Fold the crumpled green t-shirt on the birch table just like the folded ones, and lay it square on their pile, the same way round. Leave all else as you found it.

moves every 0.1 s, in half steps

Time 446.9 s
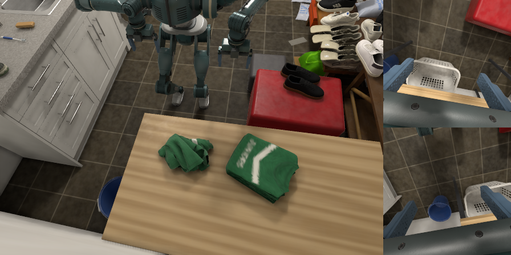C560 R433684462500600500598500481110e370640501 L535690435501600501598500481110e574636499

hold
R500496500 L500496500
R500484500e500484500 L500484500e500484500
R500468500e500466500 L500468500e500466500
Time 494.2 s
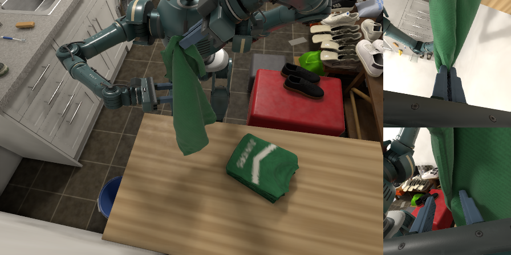C560 R479652372595522521522500402042e375644415 L489589357425565509488500401003e575596396

R507502504
hold
hold
hold
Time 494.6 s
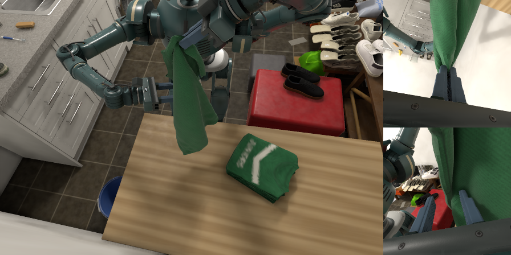C560 R480652372595522521522500402042e376644415 L489589357425565509488500401003e575596396

R500500500
hold
hold
hold
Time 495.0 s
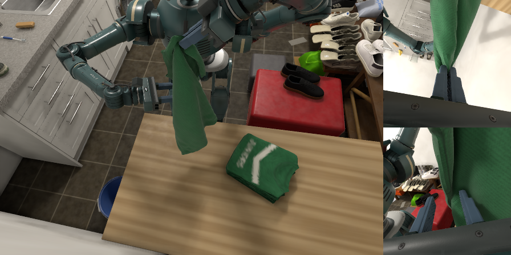C560 R480652372595522521522500402042e376644415 L489589357425565509488500401003e575596396

hold
hold
hold
hold
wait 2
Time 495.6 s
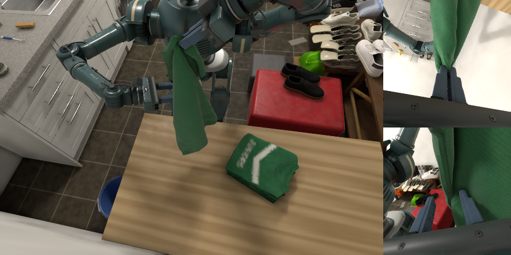C560 R480652372595522521522500402042e376644415 L489589357425565509488500401003e575596396

hold
hold
R500490500
R502480500
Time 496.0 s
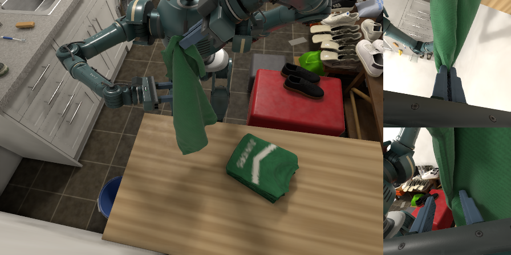C560 R480650372595522521521500402042e376644415 L489589357425565509488500401003e575596396

R502476500
R502476500502500500500
R500474498
R500476498
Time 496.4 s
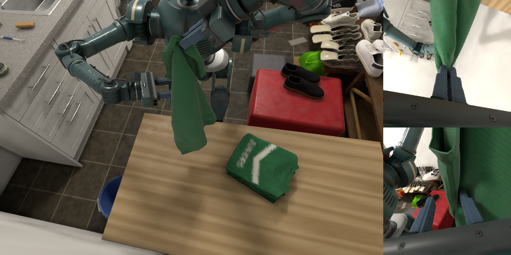C560 R480645372595522521521501402042e376642414 L489589357425565509488500401003e575596396

R502476500
R502476500
R502476500
R500476498
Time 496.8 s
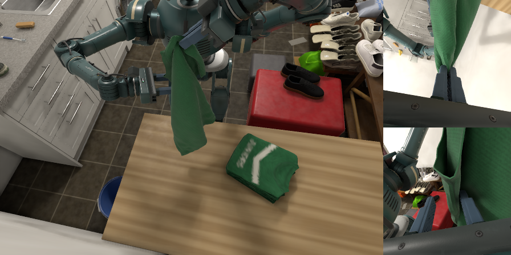C560 R481640372595522521521501402042e377639414 L489589357425565509488500401003e575596396

R500474498e504482499
R502476500e504482499
R502488500 L500500500
hold
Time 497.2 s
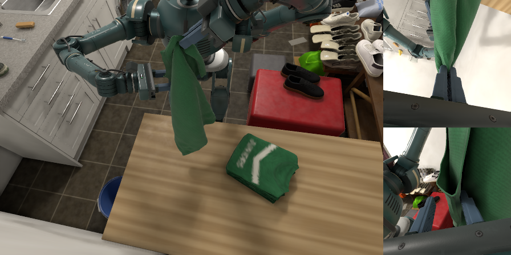C560 R481636372595522521522500402042e378636414 L489589357425565509488500401003e575595396

hold
R500500500
hold
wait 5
R501500496500500500492
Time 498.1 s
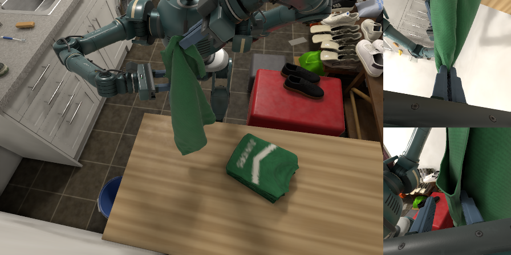C560 R481636372595522521521501402042e378636414 L489589357425565509488500401003e575596396

R503500495500500500484
R506500493
R506500493500500500487
R505500495
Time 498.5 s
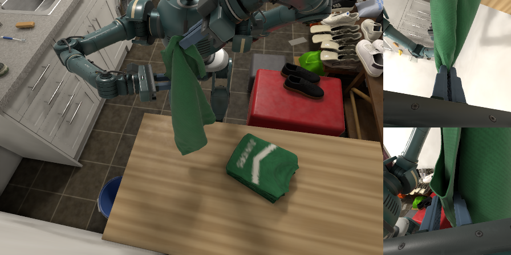C560 R482636370595522521521501402018e379636412 L489589357425565509488500401003e575596396

R505502495
R503506496
R502512500
R502514502
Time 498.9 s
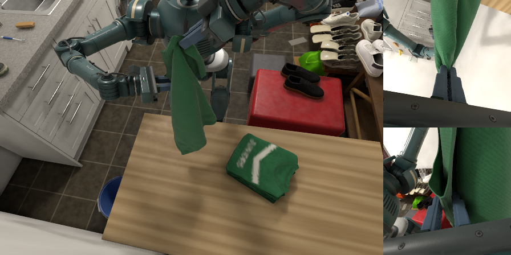C560 R483637370595522521522501402018e379637412 L489589357425565509488500401003e575596396

R502514502
R504514503
R504514501
R502516500
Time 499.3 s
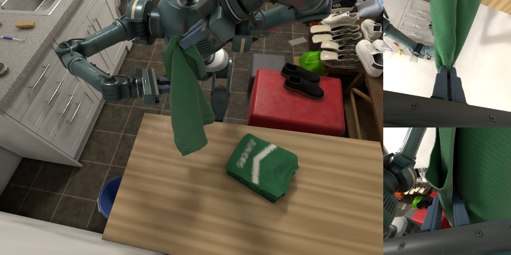C560 R483640370595522521521501402018e379639412 L489589357425565509488500401003e575596396

R502516502
R502514502
R504514503
R504514503
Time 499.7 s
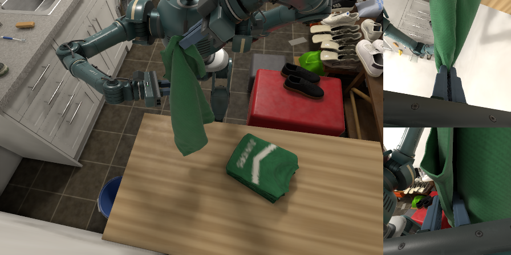C560 R484643371595522521522500402018e379640412 L489589357425565509488500401003e575596396

R502514502
R502514502
R504514501
R504514501
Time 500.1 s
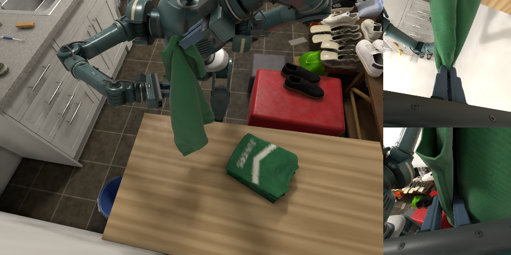C560 R484647371595522521521501402018e379642412 L489589357425565509488500401003e575596396

R504514503
R502514502
R502514502e500500500
hold
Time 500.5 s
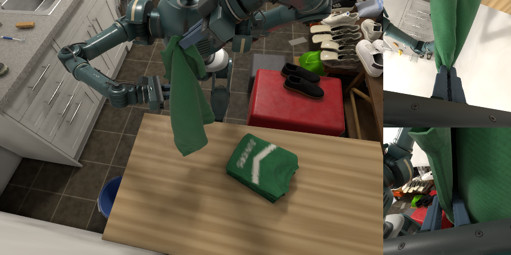C560 R485650372595522521522501402018e379643412 L489589357425565509488500401003e575595396

R500502500
hold
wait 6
R500500500498500500493
R500502500498500500491
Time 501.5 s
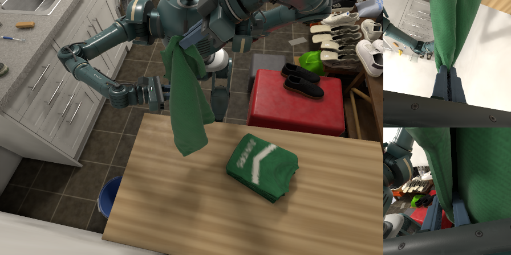C560 R485650372595522521522500402016e379643412 L489589357425565509488500401003e575595396

hold
R500502500500500500497
R500502500
R500504500
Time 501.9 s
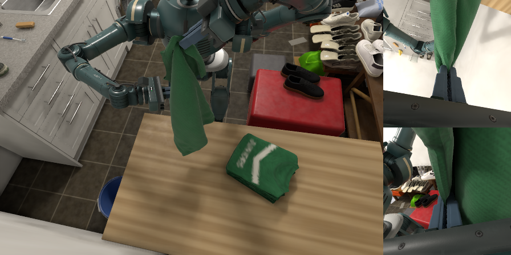C560 R485651371595522521522500402003e379643412 L489589357425565509488500401003e575595396

hold
R500502500500500502500
hold
hold
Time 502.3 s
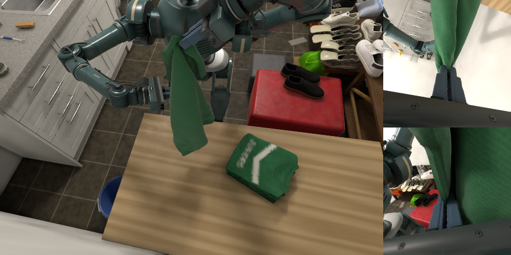C560 R485651371595523521521500402003e379643412 L489589357425565509488500401003e575595396

hold
hold
R482494498501506506500 L503506496495500495500
R464488495499512514500 L504514493490500488500
R457484493498516518500 L503516495489500485500
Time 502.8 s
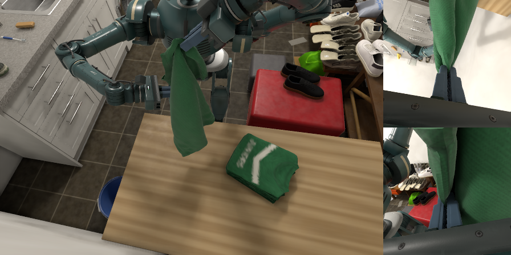C560 R481650371595527517517501401003e376640415 L490591356428569507488497401003e574595396

R455484493500516520500 L503516495490500488500
R457486493500514520500 L506516491490500488500
R457486493500514518500 L506516491488500487500
R455486493500514518500 L506516493488500487500
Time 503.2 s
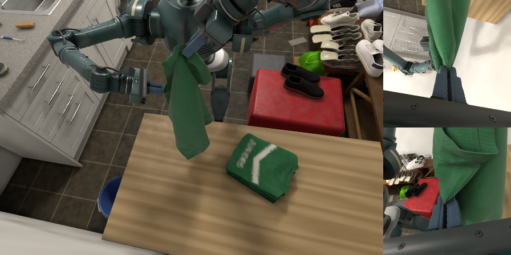C560 R471647369591541506505502400003e372632422 L491594354435576501487490401003e573593397

R457484493500514518500e489464532 L506516493489500485500
R457484493500514518500e491464533 L504514493491500486500
R455484493500514518500 L504514493490500488500
R455486493498516518500 L506516491488500487500
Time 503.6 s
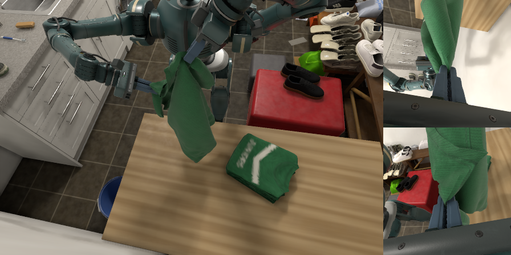C560 R461643368584553496494502400003e370625429 L492598353443582495485484402003e571592398

R454484495498514520500 L506516491488500487500
R454484495500514520500 L506514493491500486500
R457484491500514518500 L504514493491500486500
R468480487494512521500 L504516489488500489500
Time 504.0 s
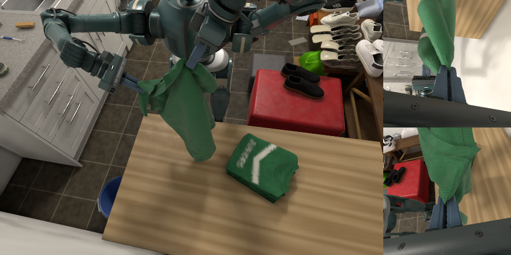C560 R451640367575565487483500401003e369621434 L493601351452587489483478404003e570591399

R477472483488508526500 L507518487487498491500
R484470480488506526500 L509516486489496494500
R484470480488506526500 L507514485489496494500
R482470480487504526500 L505516485489496494500
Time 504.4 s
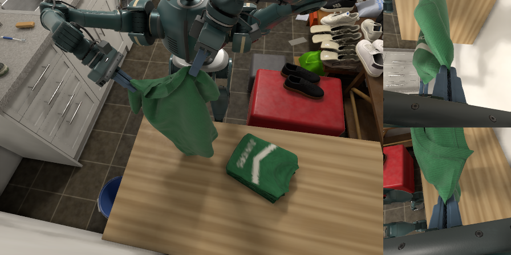C560 R446633363560577477478488403003e373613434 L494605348457588480483471406003e571591400

R481468482487506526500e526458503 L505516487489496492500
R482468480487506526500 L507516487489496492500e502492511
R484468480487506526500 L507514487489496494500
R482468480486506528500 L505516485489498494500
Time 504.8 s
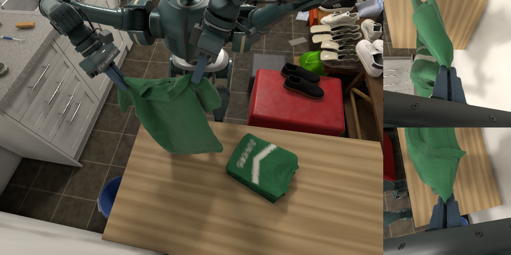C560 R443627359545584468478476405003e378604434 L496608345463589473484465408003e572589402

R482468480488506528500 L505516485489498492500
R481468482488506526500 L507516485489496492500
R481466482487506526500 L507514487489496494500
R479466481487506526500 L507514487489496494500
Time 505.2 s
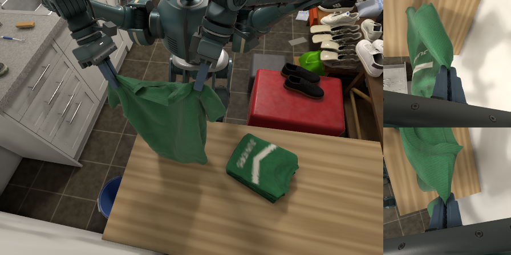C560 R438619354523588457481461410003e385598434 L497612342469588464484458411003e572589402

R481470482489506524500 L507514487489496494500
R490482488493504515500 L504508491493498494500
hold
R498498500
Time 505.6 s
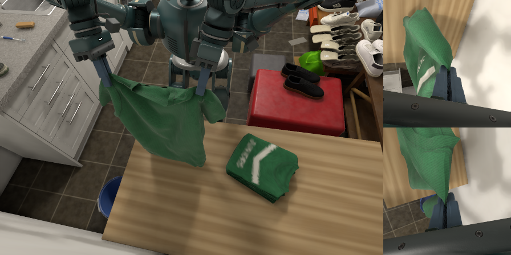C560 R435614351511587452483454413003e389594434 L498614340473587459484454413003e572589403

hold
hold
hold
hold
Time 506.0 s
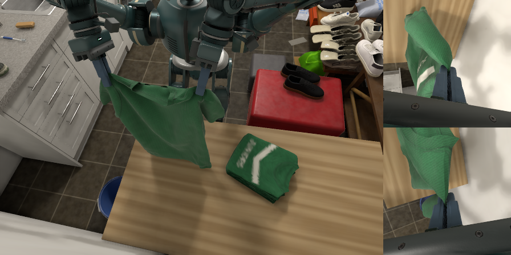C560 R435614352511587452483454413003e388594434 L498614340473587459484454413003e572589403

hold
hold
hold
hold
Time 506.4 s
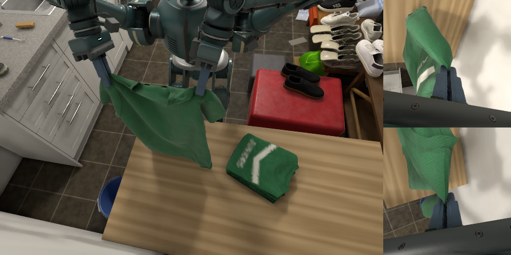C560 R435614352511587452483454413003e388594434 L498614340473587459484454413003e572589403

hold
hold
hold
hold
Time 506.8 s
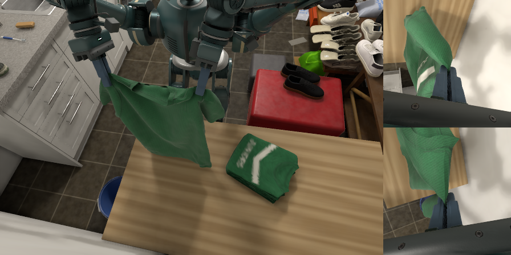C560 R435614352511587452483454413003e388595434 L498614340473587459484454413003e572589403

hold
hold
hold
hold
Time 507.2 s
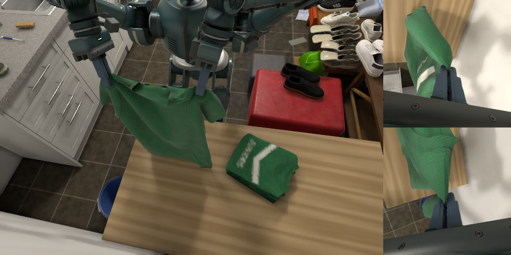C560 R435614352511587452483454413003e388595434 L498614340473587459484454413003e572589403

hold
hold
hold
hold
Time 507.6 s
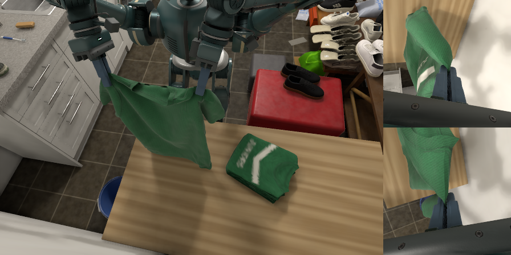C560 R435614352511587452483454413003e388595434 L498614340473587459484454413003e572589403

hold
hold
hold
hold
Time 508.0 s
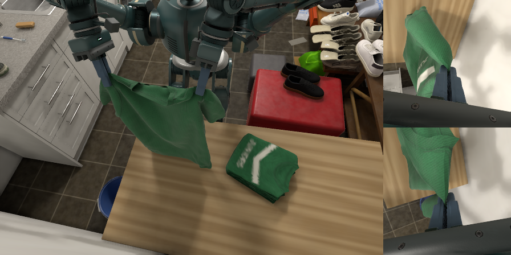C560 R435614352511587452483454413003e388595434 L498614340473587459484454413003e572589403

hold
hold
hold
hold
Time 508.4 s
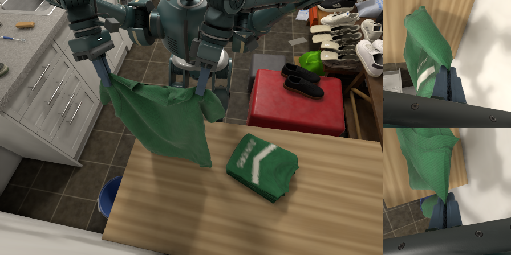C560 R435614352511587452483454413003e388595434 L498614340473587459484454413003e572589403

hold
hold
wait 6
R496500479493498505500 L496500479492502498500
R490500457486496509500 L493502456484502497500
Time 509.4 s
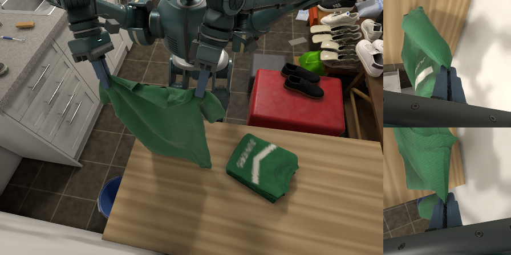C560 R435614349510586449485451414003e389595434 L497614337473586456483451415003e572589402

R489502447486496509500 L493502445482502496500
R490502447486496509500e513500484 L494500448482502496500
R490500449485496511500 L494500448482504496500
R490498451483496511500 L494500450483504494500
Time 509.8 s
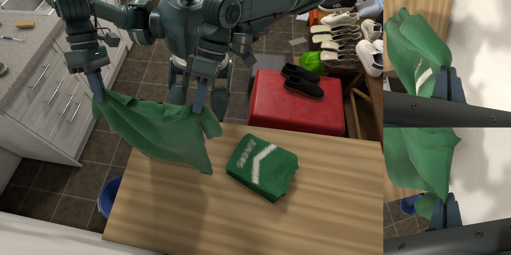C560 R432614337505580441492441420003e391595430 L496614325474580446479441422003e568590399

R490500449483496511500 L492500447483502494500
R488498449486498509500 L492500449480502496500
R490498451486498509500 L494500450480504496500
R490500451483496511500 L494498450482504496500
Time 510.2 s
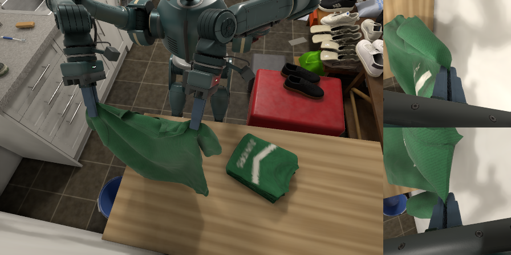C560 R430614326500573432499432427003e394596425 L494614314476573436475432431003e565591396

R490498451483496511500 L492498449482504496500
R490498451486496509500 L492500449482502496500
R490498449486496509500 L494500450482502496500
R490500451486498509500e513504484 L494500450482502496500e480504488
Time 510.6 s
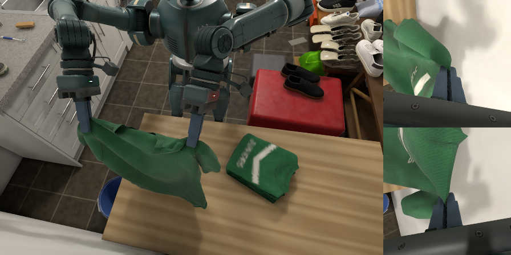C560 R427614315497565424507425435003e396599421 L493614302476565428471425441003e561593392

R491500455486498507500 L493500454484502497500
R492500460487500503500 L494500458488500500500
R494502460487500501500 L494502460489500502500
R494500458489500502500 L494502460489500502500
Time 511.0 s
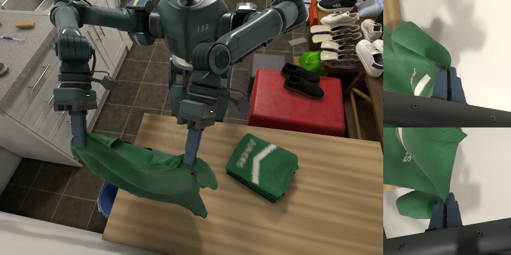C560 R425614305495558419510419442003e398600417 L491615293476559423470420448003e557595389

R492502460489500502500 L494500460487500503500
R494500460487500501500 L492502460487500503500
R494502460489500502500 L492500460489500502500
R492500460489500502500 L494502460489500502500
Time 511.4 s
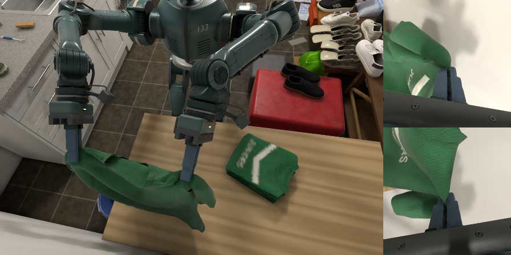C560 R424615297494552415511416448003e401603412 L490615285475552419472416454003e553599385

R492502460487500501500 L494502460489500502500
R494500462487500501500 L494500460489500502500
R494502460489500502500 L492500460487500501500
R494502462489500502500 L494502462487500501500
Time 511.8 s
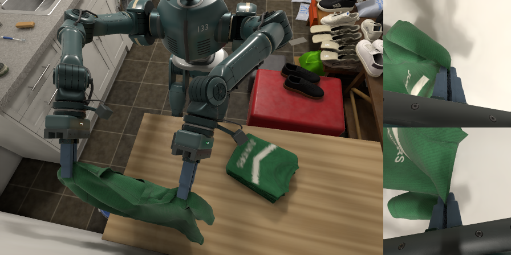C560 R422615288494545411512412455003e404607407 L488615276474545415473412462003e548603382

R494502470492500500500 L496504469491498502500
R496504479 L496504479
R497504483496500501500 L497504485496500501500
R499506485496500501500 L497504485
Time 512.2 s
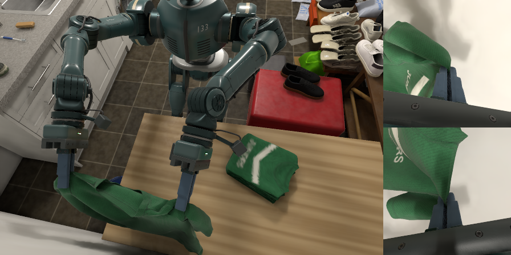C560 R421616283494540409513410459003e407611404 L487617270474541412474410466003e545607379

R497504485 L497504483496500501500
R495504483496500499500 L497506483
R497506483496500501500 L497506483496500499500
R499506485 L497506485496500501500
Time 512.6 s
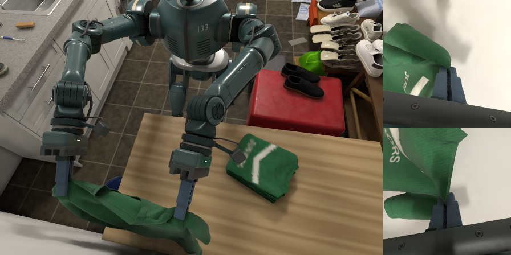C560 R421617279493538408513409461003e409613402 L486618267474539412474409468003e542610377

R499512496 L499512496500500500500
R501518506502500498500 L503518507
R501520513 L501522513502500498500
R501522513504500499500 L503522513504500499500
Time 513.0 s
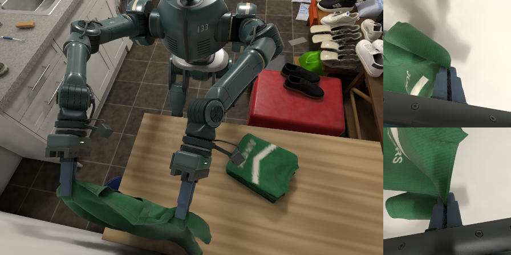C560 R421621280493539408513409460003e408614402 L486621268474539412474409467003e543610377

R502524511 L502522511506500499500
R501524513506500499500 L502524511
R504526519508500500500 L502526519506500499500e522498502
R505528527508500500500 L505526527508500500500
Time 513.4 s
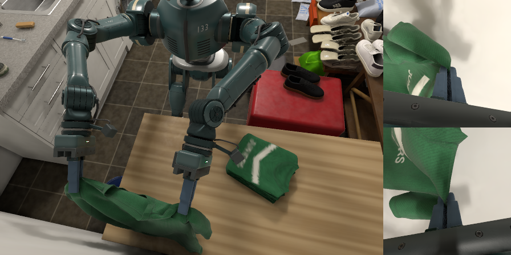C560 R422627284494544411512411455003e405613404 L487628271474544414473411462003e547609378

R506530532509500498500e480484518 L506528532511500498500
R506530532511500498500 L506530532511500498500
R504530529511500498500 L504532531511500498500
R504532529511500498500 L506532530509500498500
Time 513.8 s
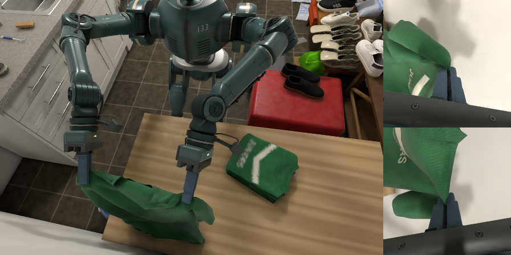C560 R423634290494551414511415449003e400610408 L488634278475551418472415456003e552607380

R504532531511500498500 L504532529509502498500
R506532532511500498500 L506532532511500498500e524502501
R507534534511500498500 L507534534511500498500e527508499
R509538537511500498500 L507538536511500498500e526506501
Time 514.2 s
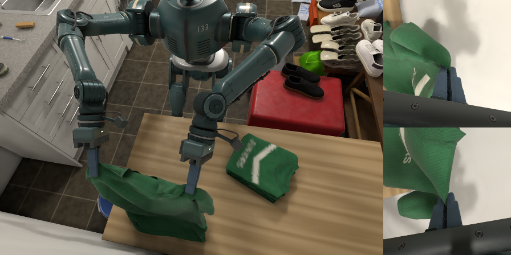C560 R424640297495556418509418443003e397609411 L490641285475556421471418451003e557607380

R506538538511500498500 L504538538511500498500e522500504
R504538538511500498500 L504536538513500499500e517496506
R504540538513500499500 L506538538513500499500
R506540538513500499500 L509540537511500498500
